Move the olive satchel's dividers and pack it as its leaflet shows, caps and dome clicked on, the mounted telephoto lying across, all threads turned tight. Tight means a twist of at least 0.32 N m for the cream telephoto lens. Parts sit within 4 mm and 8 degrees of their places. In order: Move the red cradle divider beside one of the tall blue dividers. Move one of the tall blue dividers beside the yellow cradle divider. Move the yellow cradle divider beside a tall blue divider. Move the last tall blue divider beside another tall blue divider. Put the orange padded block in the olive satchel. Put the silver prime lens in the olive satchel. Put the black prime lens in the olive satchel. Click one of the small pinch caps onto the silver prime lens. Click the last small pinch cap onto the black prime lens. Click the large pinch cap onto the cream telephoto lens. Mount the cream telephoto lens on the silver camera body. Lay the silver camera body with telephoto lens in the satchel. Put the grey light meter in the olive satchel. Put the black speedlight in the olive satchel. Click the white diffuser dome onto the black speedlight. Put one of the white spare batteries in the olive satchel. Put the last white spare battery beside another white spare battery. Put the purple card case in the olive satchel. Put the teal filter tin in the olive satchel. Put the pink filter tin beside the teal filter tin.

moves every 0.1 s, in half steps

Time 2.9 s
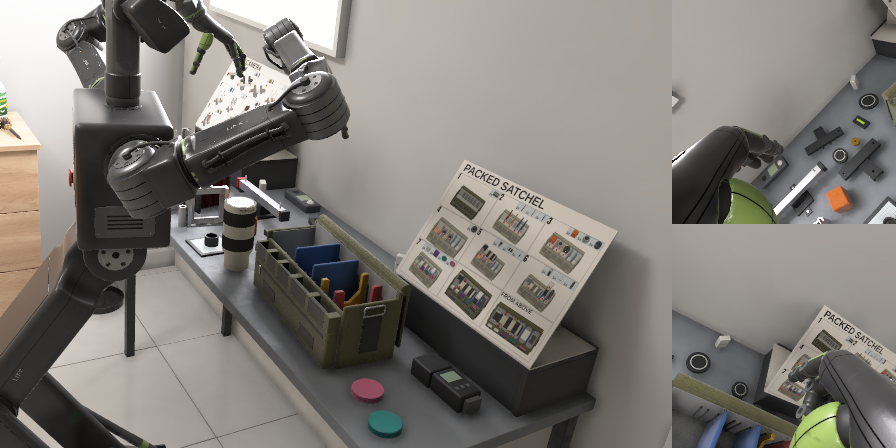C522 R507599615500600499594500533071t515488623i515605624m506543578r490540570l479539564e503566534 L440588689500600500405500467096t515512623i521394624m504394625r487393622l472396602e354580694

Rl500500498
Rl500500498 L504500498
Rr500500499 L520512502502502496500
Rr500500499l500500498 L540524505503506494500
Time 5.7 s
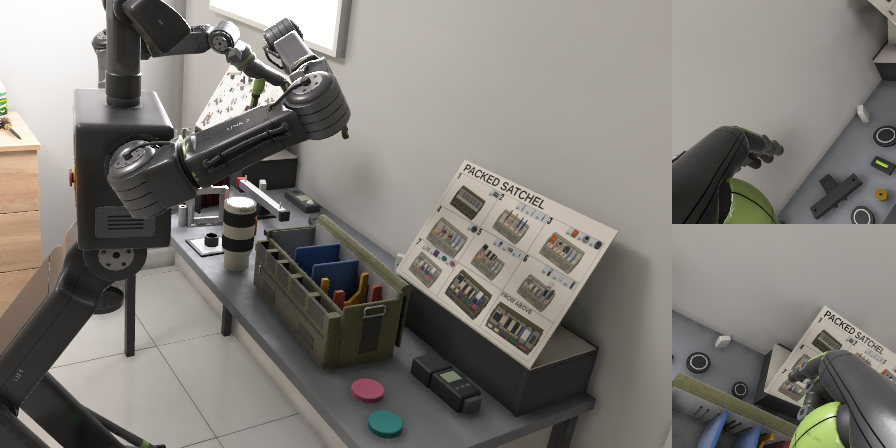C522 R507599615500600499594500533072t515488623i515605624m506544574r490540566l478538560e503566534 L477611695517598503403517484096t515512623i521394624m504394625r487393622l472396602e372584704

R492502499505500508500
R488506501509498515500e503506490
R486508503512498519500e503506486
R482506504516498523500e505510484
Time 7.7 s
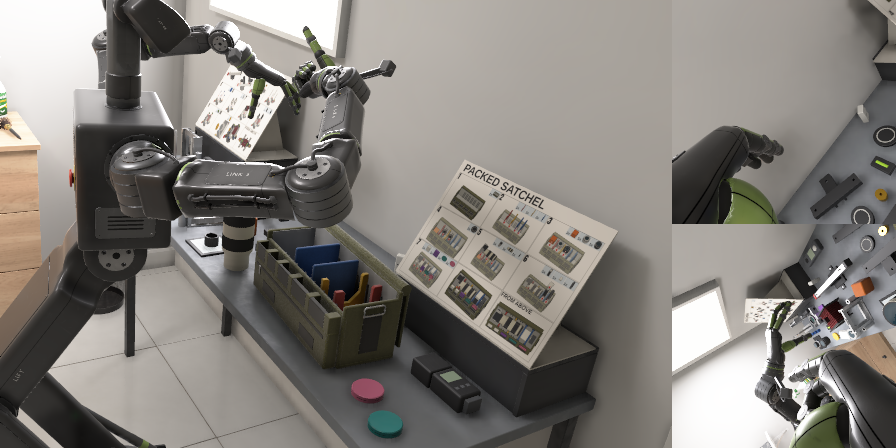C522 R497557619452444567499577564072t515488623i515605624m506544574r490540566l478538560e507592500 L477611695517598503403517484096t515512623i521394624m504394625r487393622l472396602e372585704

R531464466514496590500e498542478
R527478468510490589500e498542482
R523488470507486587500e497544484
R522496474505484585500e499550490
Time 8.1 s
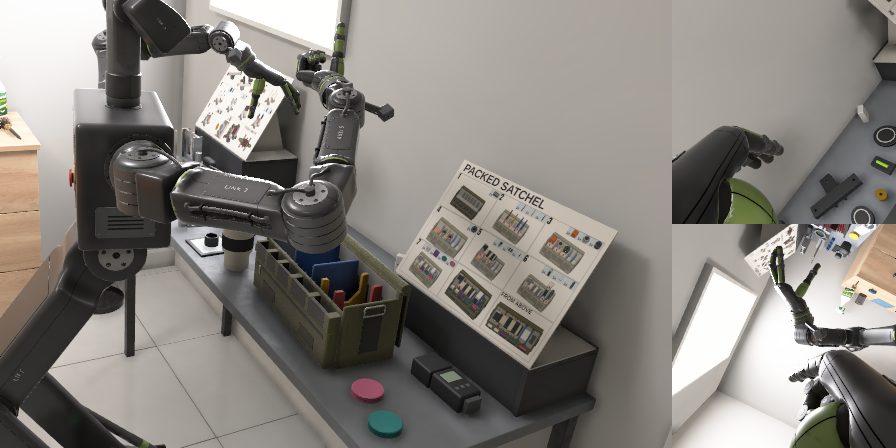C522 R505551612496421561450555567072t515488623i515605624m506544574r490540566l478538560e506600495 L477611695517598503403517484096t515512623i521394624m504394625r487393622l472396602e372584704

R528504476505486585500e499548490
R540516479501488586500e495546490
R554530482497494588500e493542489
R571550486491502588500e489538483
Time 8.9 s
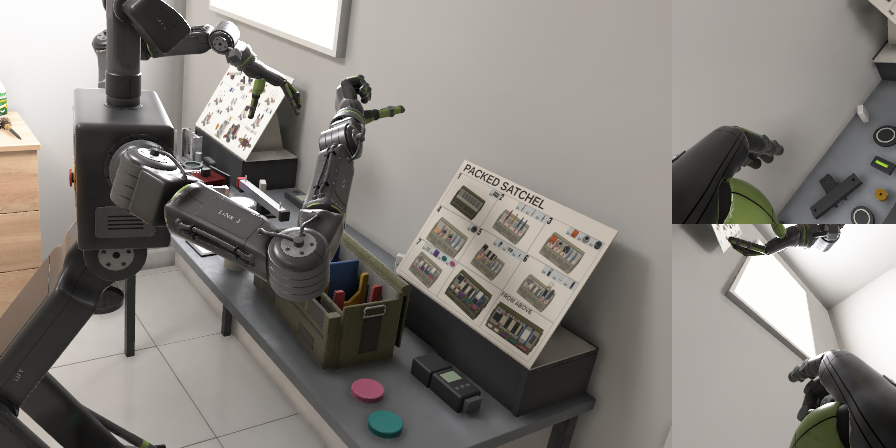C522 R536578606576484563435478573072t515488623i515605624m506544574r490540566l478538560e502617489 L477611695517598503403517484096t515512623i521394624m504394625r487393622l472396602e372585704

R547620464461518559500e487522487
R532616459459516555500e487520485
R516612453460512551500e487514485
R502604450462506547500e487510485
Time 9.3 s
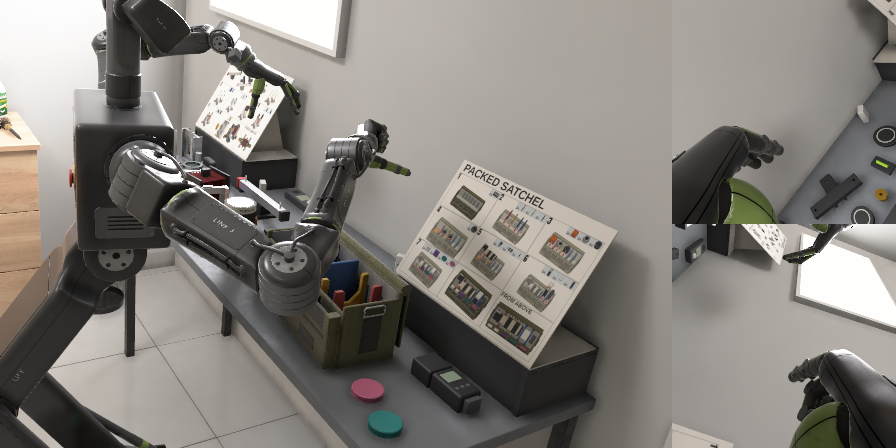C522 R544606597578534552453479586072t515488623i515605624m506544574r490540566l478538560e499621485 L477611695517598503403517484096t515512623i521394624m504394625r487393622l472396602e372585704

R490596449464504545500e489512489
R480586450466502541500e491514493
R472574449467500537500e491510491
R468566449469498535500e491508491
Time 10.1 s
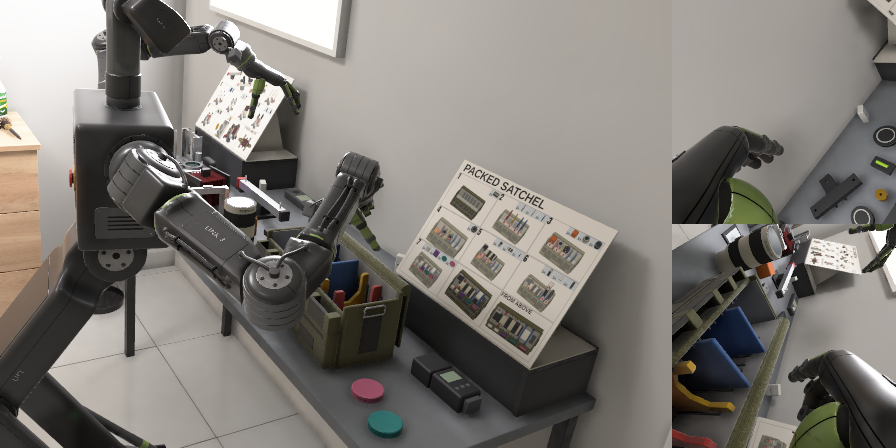C522 R532638575545586525458496591072t515488623i515605624m506544574r490540566l478538560e495625481 L477611695517598503403517484096t515512623i521394624m504394625r487393622l472396602e372584704

R471524467484494519500e494504496
R476518470487496515500e496502498
R480512476489496513500
R483508483493498509500
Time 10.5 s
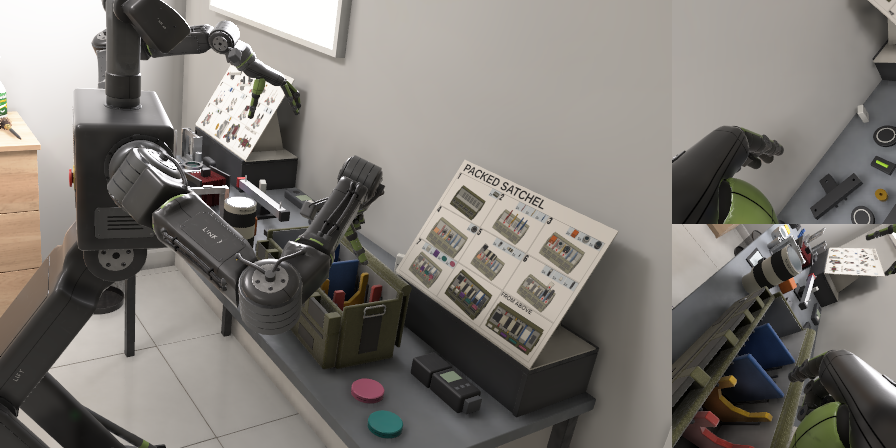C522 R526643569533593517455499589072t515488623i515605624m506544574r490540566l478538560e493626480 L477611695517598503403517484096t515512623i521394624m504394625r487393622l472396602e372584704

R491502489496498506500
R494500496
hold
hold
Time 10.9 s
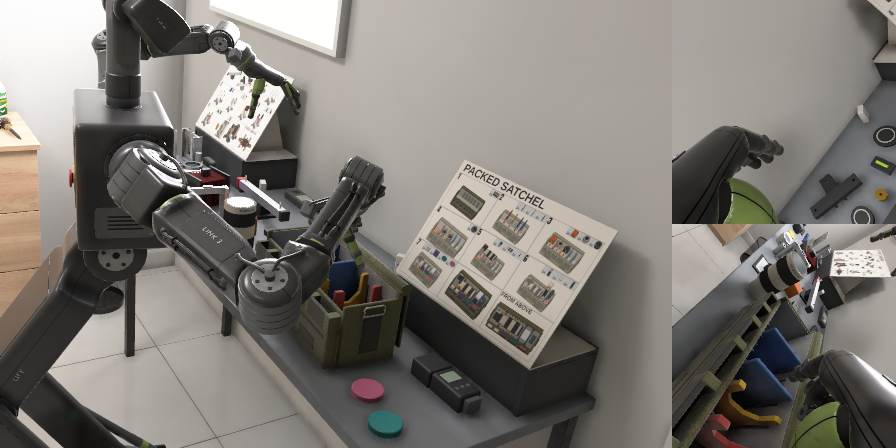C522 R525644568530594516454500589072t515488623i515605624m506544574r490540566l478538560e493626479 L477611695517598503403517484096t515512623i521394624m504394625r487393622l472396602e372584704

hold
hold
hold
R496496498
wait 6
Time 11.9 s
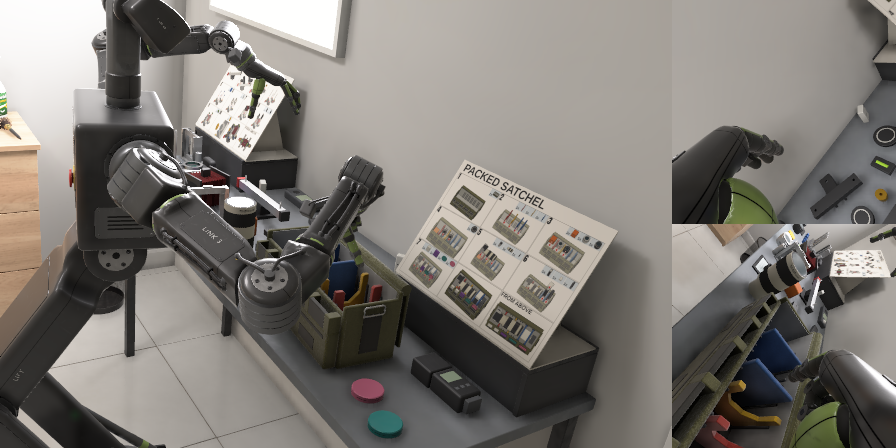C522 R525643568530594516454500589072t515488623i515605624m506544574r490540566l478538560e493626479 L477611695517598503403517484096t515512623i521394624m504394625r487393622l472396602e372584704

R498512498t500504501i500492501
R498526498t500512502i500483502
R498534496t500511501i500484501
R498532496t500513500i500487500
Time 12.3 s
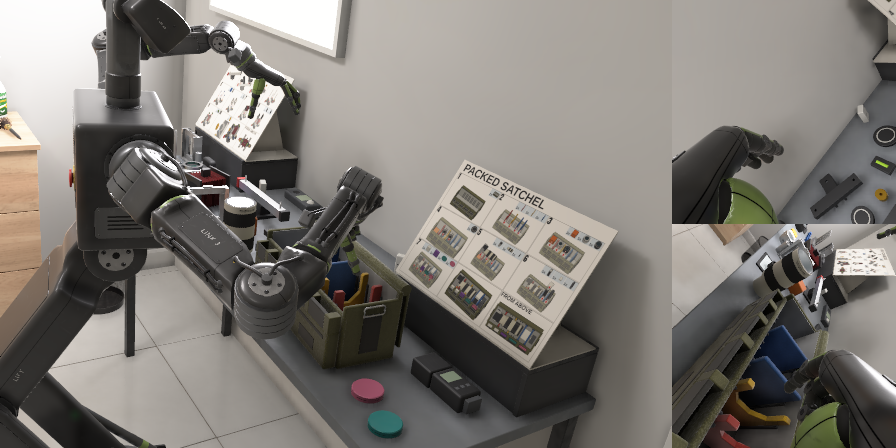C522 R525649567530594516454500589052t515499625i515589625m506544574r490540566l478538560e492627478 L477611695517598503403517484096t515512623i521394624m504394625r487393622l472396602e372584704

R498520498t500510500i500488500
Rt500511500i500487500
Rt500512500i500488500
Rt500511500i500488500
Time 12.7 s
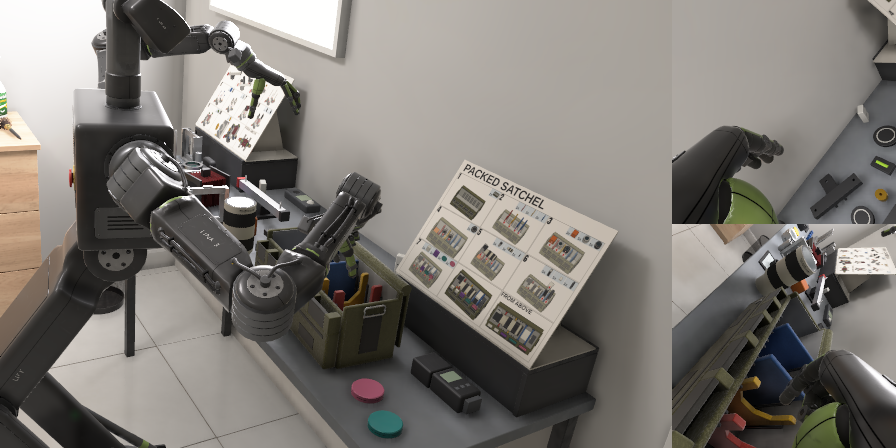C522 R525651567530594516454500589031t515513625i515574625m506544574r490540566l478538560e491628478 L477611695517598503403517484096t515512623i521394624m504394625r487393622l472396602e372584704

R498498498t500510500i500495500
Rt500509500i500495500
Rt500510500i500496500
Rt500505499i500492499r500500499l500501499
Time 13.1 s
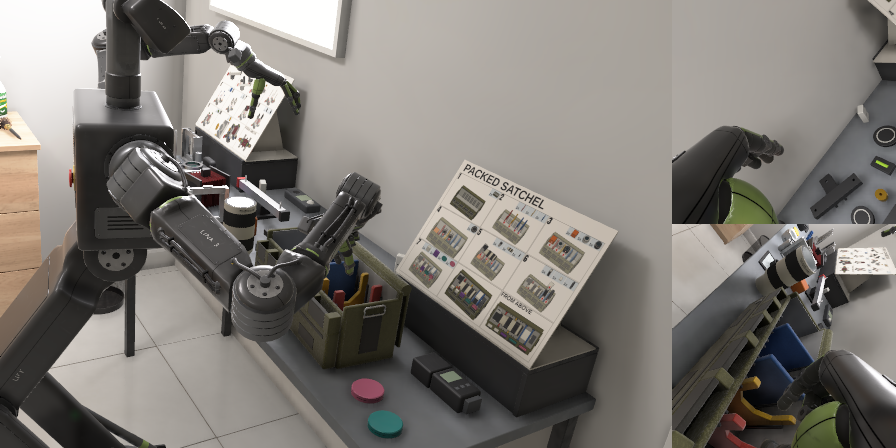C522 R525651567530594516454500589016t515524625i515567626m506544574r490540566l478539560e491628478 L477611695517598503403517484096t515512623i521394624m504394625r487393622l472396602e372584704

Rt501514496i502482495m500500497r500500497l501500498
R498502500t500502500i499500500m500500501r499500500l501500500
R498510500t500506499i500497499m501500500r500500501l501500500
R498518500t499496502i499510503m500500502l500500501
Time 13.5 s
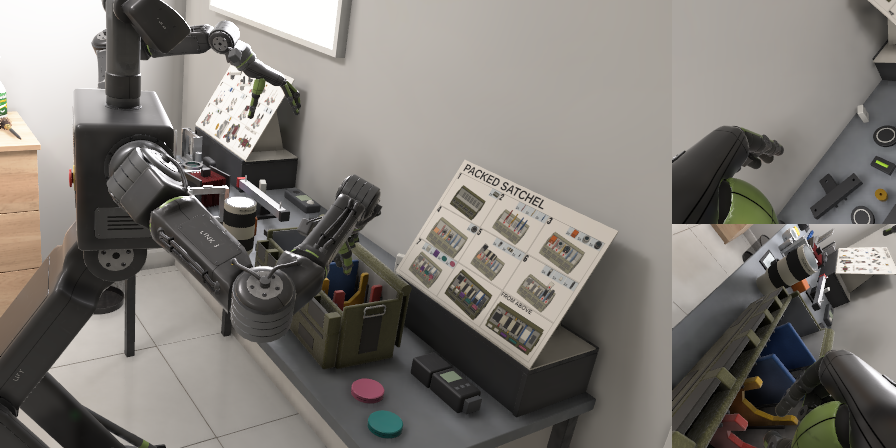C522 R525653568530594516454500589006t515531623i516560624m507544574r490540566l479539559e491629478 L477611695517598503403517484096t515512623i521394624m504394625r487393622l472396602e372584704

R500522502
R500522502
R500522502
R500522500
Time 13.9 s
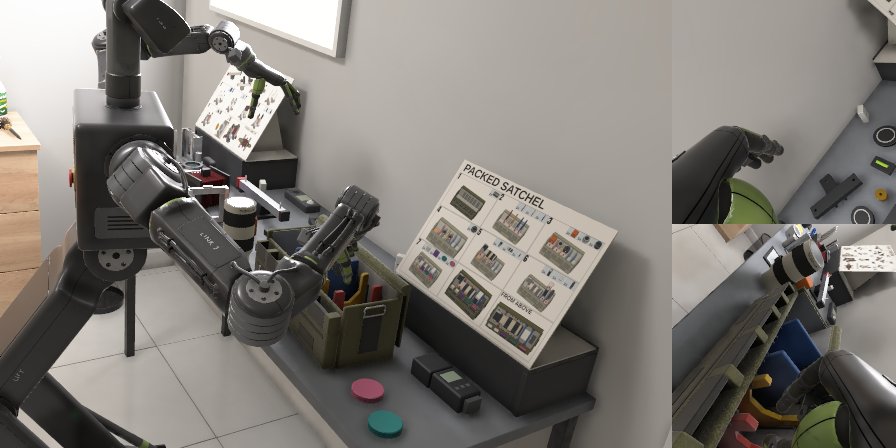C522 R525658568530594516454500589012t515528625i515566626m506544575r490540566l479539560e490630478 L477611695517598503403517484096t515512623i521394624m504394625r487393622l472396602e372584704

R498522500
R498520502
R498520500
R498522500
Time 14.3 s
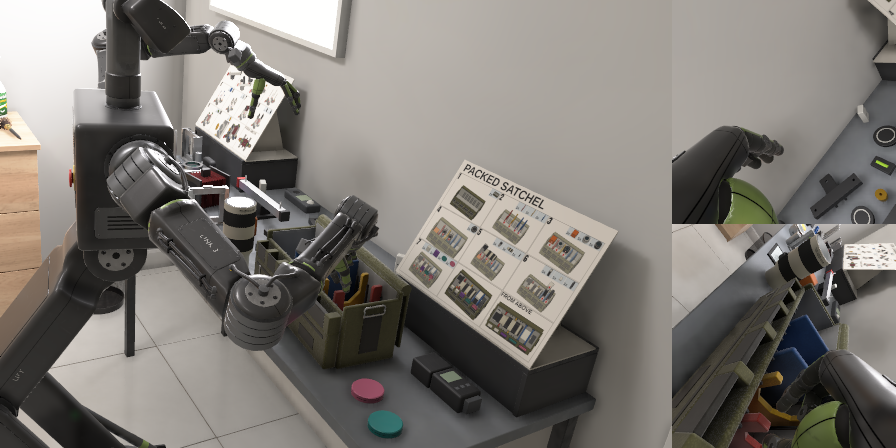C522 R525663569530594516454500589012t515528625i515566626m506544575r490540566l479539560e489632478 L477611695517598503403517484096t515512623i521394624m504394625r487393622l472396602e372584704

R498522500
R498522500
R500522498
R500516498
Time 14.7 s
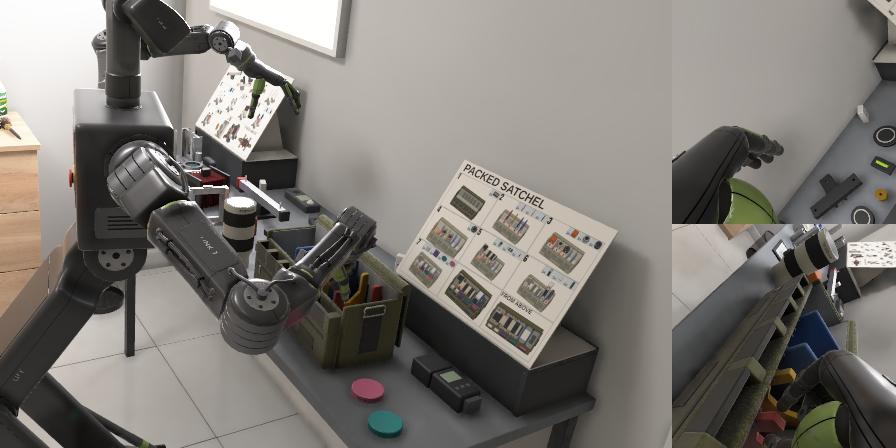C522 R525668569530594516454500589012t515528625i515566626m506544575r490540566l479539560e488634478 L477611695517598503403517484096t515512623i521394624m504394625r487393622l472396602e372584704

R498508498
hold
hold
Rt500505500i500495500
Rt500506500i500494500
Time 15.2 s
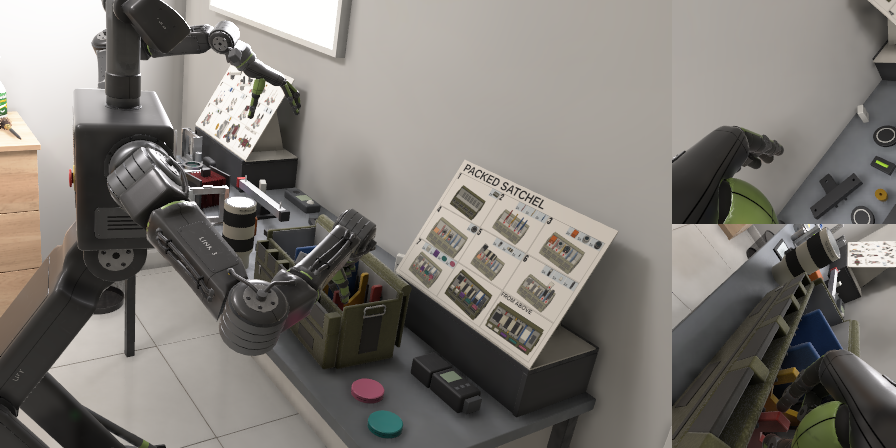C522 R525669569530594516454500589011t515528625i515565626m506544575r490540566l479539560e488634478 L477611695517598503403517484096t515512623i521394624m504394625r487393622l472396602e372584704

Rt500506500i500493500
Rt500506500i500493500
Rt500505500i501493500
Rt500505500i501493500
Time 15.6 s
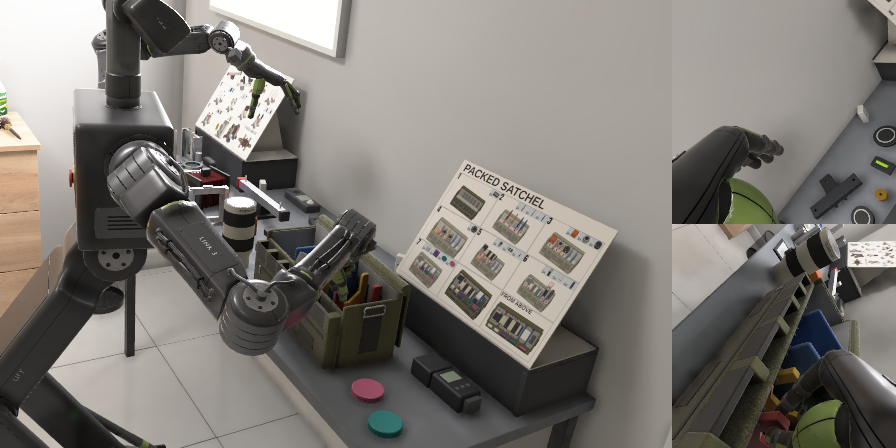C522 R525669569530594516454500589001t515535625i516558627m506544575r490540566l479539560e488634478 L477611695517598503403517484096t515512623i521394624m504394625r487393622l472396602e372584704

Rt501509497i502489496m500500499l500500499
Rt502520492i504479490m500500497r500500497l500500498
Rt504531485i506470483l501500497
Rt504531485m500500497r500500497
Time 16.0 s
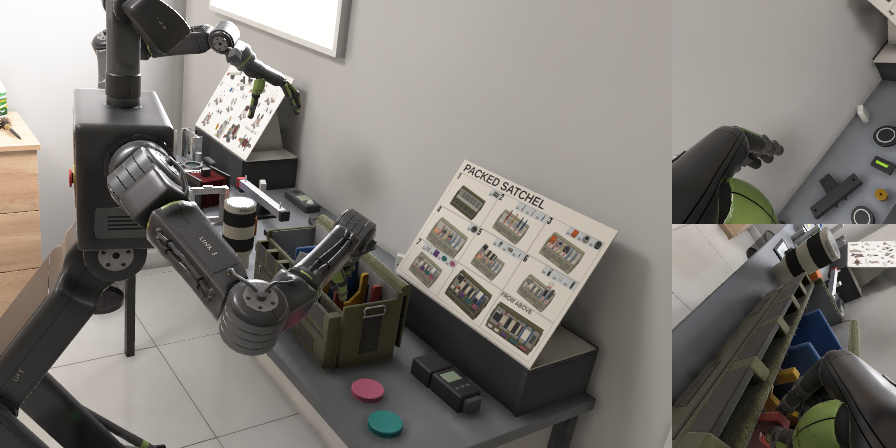C522 R525669569530594516454500589000t515537624i516555626m506544572r490540564l479539558e488634478 L477611695517598503403517484096t515512623i521394624m504394625r487393622l472396602e372584704

Rt504531485i506469484m500500497r500500497l501501497
Rm500500497r500500497
Rm500500497r500500497l501500498
Rm500500497r500500497l500500498
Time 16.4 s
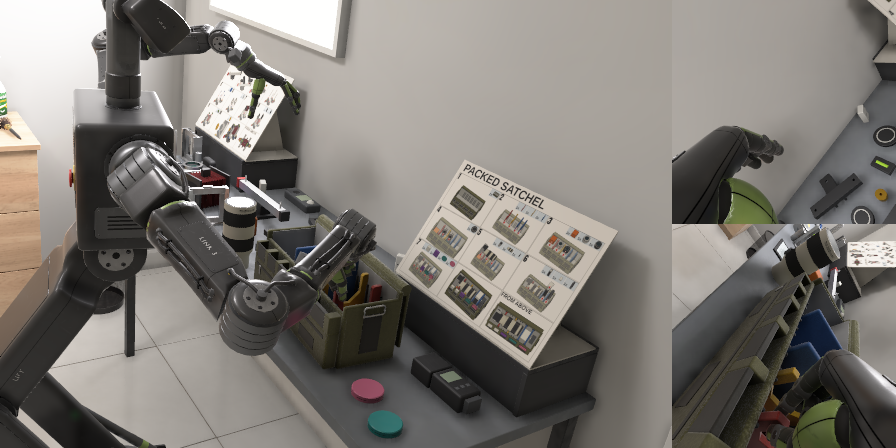C522 R525669569530594516454500589000t515537624i516556626m506544569r490540560l479540555e488634478 L477611695517598503403517484096t515512623i521394624m504394625r487393622l472396602e372584704

R498478498
R498452498t504530486m500500497r500501497l500500498
R498428498
R498414498500500498500m500500497l500501498
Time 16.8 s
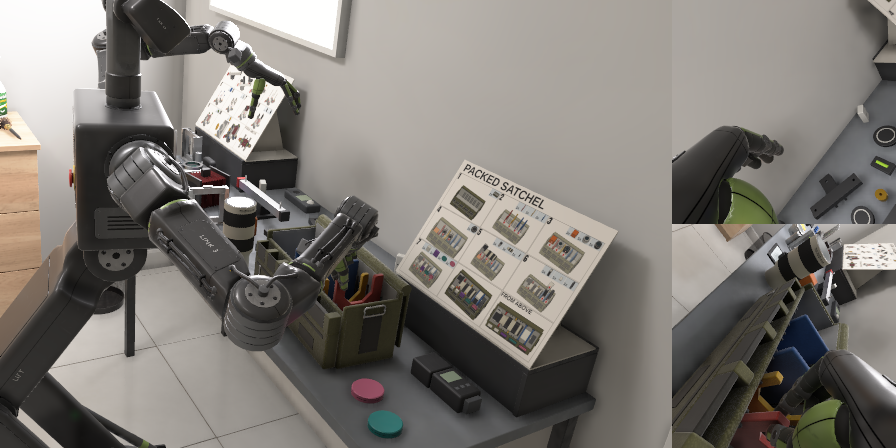C522 R525660569530594516454500589000t515537624i516556626m506544565r491541557l479539553e490632478 L477611695517598503403517484096t515512623i521394624m504394625r487393622l472396602e372584704

R496410500
R496408500m500501498r499501499
R494408496500500498500
R489410493502500496500r499502499l500501500
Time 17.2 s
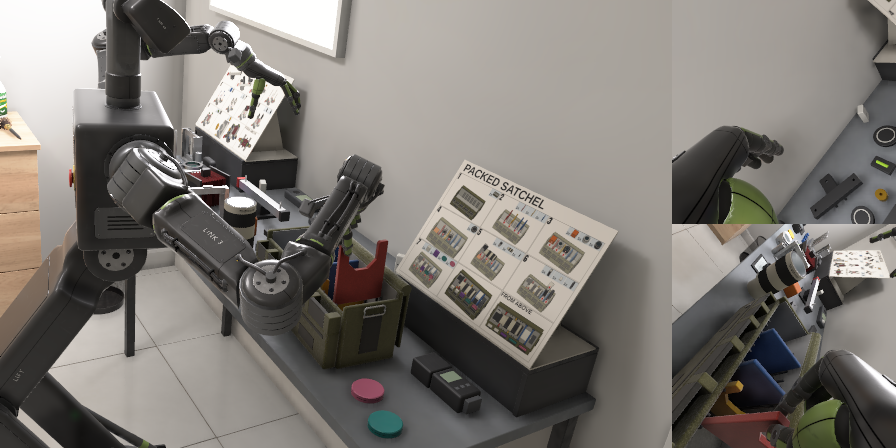C522 R525641569532594516454500589000t515537624i516556626m506545563r490541556l478541551e494626481 L477611695517598503403517484096t515512623i521394624m504394625r487393622l472396602e372584704

R477422506503500494500
R468438523503500494500
R462462549502500496500
R458486569
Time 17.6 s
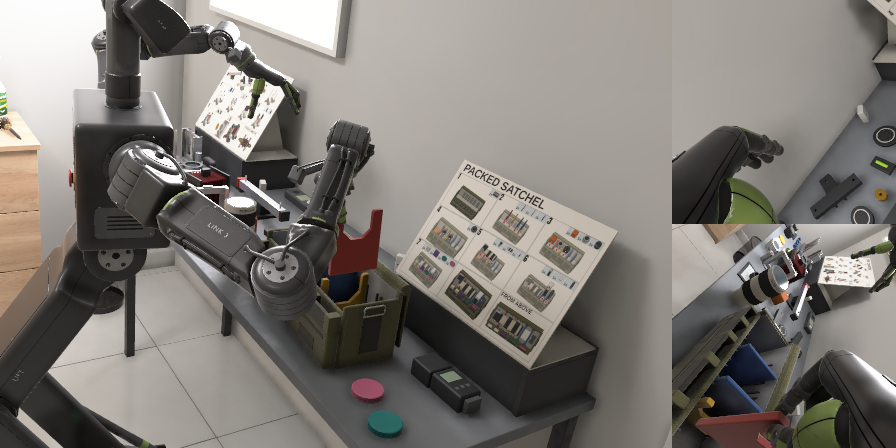C522 R519627574535592518454500589000t515537624i517556626m506545563r490543556l478541551e499622485 L477611695517598503403517484096t515512623i521394624m504394625r487393622l472396602e372584704

R457498579
R457498579
R455498578e534494569
R455498578e530490569
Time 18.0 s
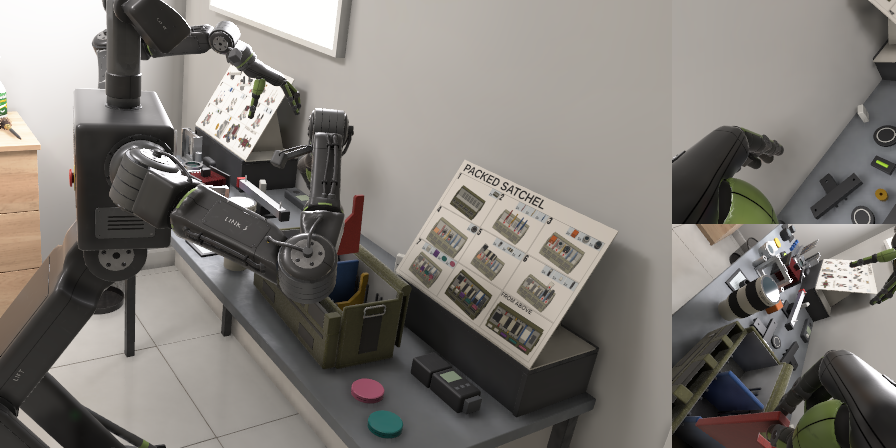C522 R510628591535592517454500589000t515537624i517556626m506545563r490543556l478541551e507622500 L477611696517598503403517484096t515512623i521394624m504394625r487393622l472396602e372584704

R455496576e528492577
R457496579
R457500579
R457498577
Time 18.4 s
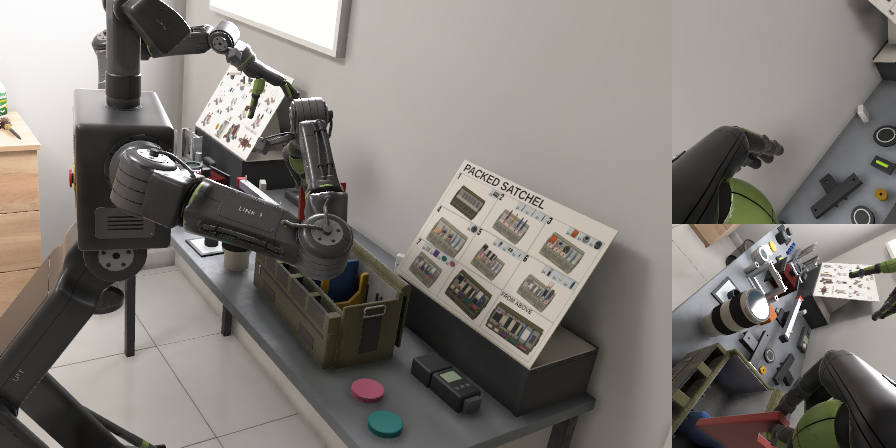C522 R501627609535592517454500589000t515537624i517556626m506545563r490543556l478541551e512620518 L477611696517598503403517484096t515512623i521394624m504394625r487393622l472396602e372584704

R469518562
R484542541
R496552520
R503546506
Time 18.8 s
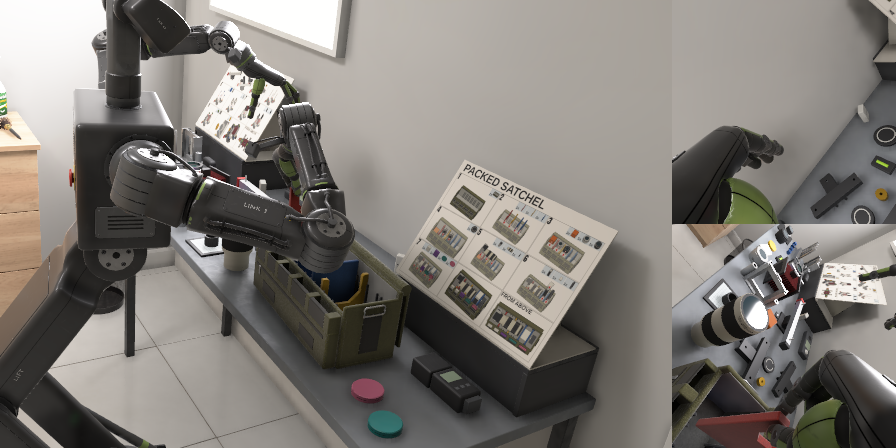C522 R497635620535592518454500589000t515537624i517556626m506545563r490543556l478541551e512623527 L476611696517598503403517484096t515512623i521394624m504394625r487393622l472396602e372584704

R504528500
hold
R498500498
hold
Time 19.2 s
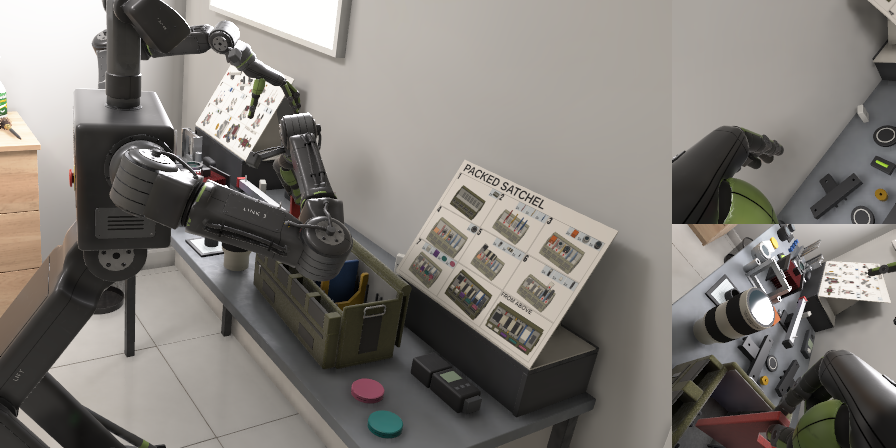C522 R497639620535592518454500589000t515537624i517556626m506545563r490543556l478541551e512626526 L477611695517598503403517484096t515512623i521394624m504394625r487393622l472396602e372584704

R498498496
hold
hold
R501496494
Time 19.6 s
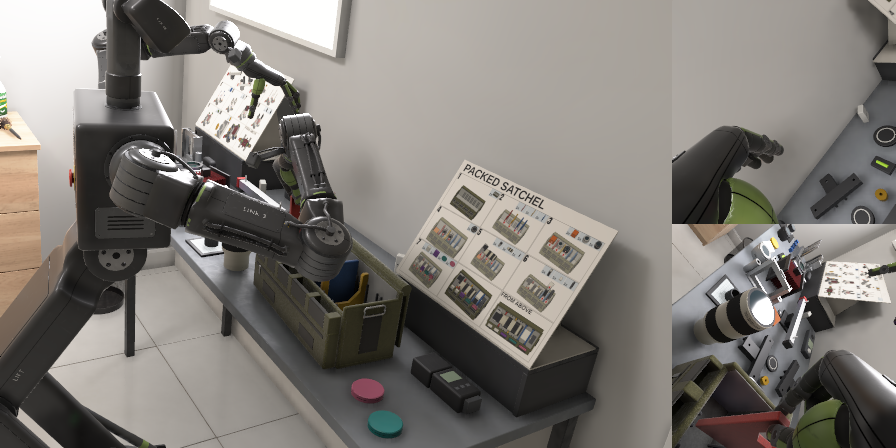C522 R497639620535592518454500589000t515537624i517556626m506545563r490543556l478541551e512626526 L477611695517598503403517484096t515512623i521394624m504394625r487393622l472396602e372584704

hold
hold
hold
R500500504502504502500t506530486
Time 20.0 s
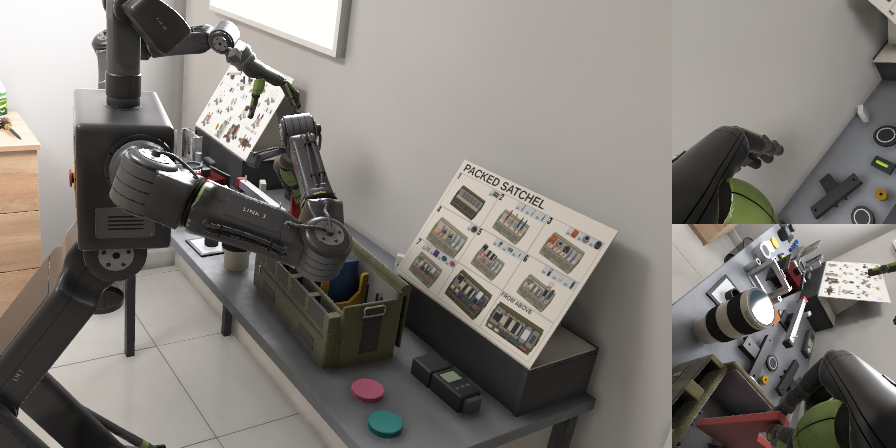C522 R497639620535592518454500589000t515537624i517556626m506545563r490543556l478541551e512626526 L477611696517598503403517484096t515512623i521394624m504394625r487393622l472396602e372584704

R501502508504506504500
R501502506
hold
hold
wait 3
